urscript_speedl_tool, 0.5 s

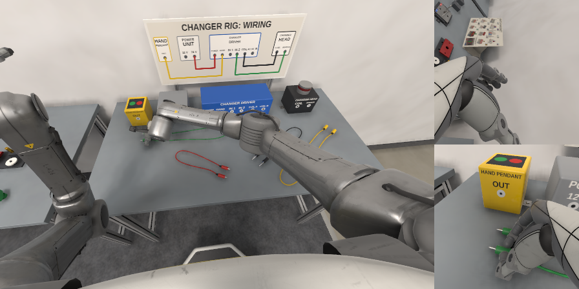R -323 620 491, -51 85 -9, -9 5 99, 0, tips 18 38 122, 19 61 123, 7 47 73, -11 44 65. L -507 186 369, -6 -5 100, 95 -31 4, 104, tips 9 10 133, 25 -112 135, 7 -113 135, -11 -113 131. Base. Head -7 53. Camera 626, 0 80 60, 100 0 0

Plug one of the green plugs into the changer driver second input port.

speedl(in_tool([0.005, -0.002, -0.036, -0.01, 0.00, 0.02]), a=5) # right
rq_move(255) # right
set_thumb([0.000, 0.000, 0.000]) # right
set_index([0.000, 0.000, 0.000]) # right
set_middle([0.000, 0.001, -0.008]) # right
set_ring([0.000, 0.002, -0.006]) # right
speedl(in_tool([0.000, 0.000, 0.000, 0.00, 0.00, 0.00]), a=5) # left
rq_move(0) # left
set_thumb([0.000, 0.000, 0.000]) # left
set_index([0.000, 0.000, 0.000]) # left
set_middle([0.000, 0.000, 0.000]) # left
set_ring([0.000, 0.000, 0.000]) # left
set_base([0.000, 0.000, 0.000])
set_head([0.00, 0.00])
